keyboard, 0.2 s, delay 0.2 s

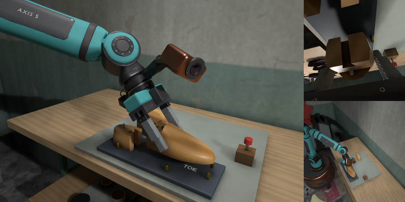R 49 233 417, 54 77 -34, 52 1 85, 73. Base. Camera 1156, 1 33 94, 100 -3 0

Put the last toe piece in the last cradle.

> f2 x10
